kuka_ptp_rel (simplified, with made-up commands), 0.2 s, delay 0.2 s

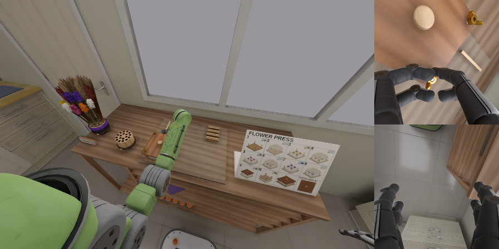R joints 66 -26 95 47 115 154 36, 236 -553 153, 0 0 -100, 98 22 0, 126, tips 18 -74 147, 18 74 147, -18 74 147, -18 -74 147. L joints -4 8 52 49 18 -121 -102, 615 258 103, 19 37 -91, 75 54 38, 0, tips 1 -3 146, 18 -11 108, -18 -11 108, -18 11 109. Torso joints 761. Base. Camera 111 19 752, 69 18 -70, 25 -97 0

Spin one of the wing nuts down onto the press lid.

L: PTP_REL {A1 -0.76, A2 2.27, A3 -1.41, A4 -1.76, A5 -0.58, A6 0.82, A7 0.56}
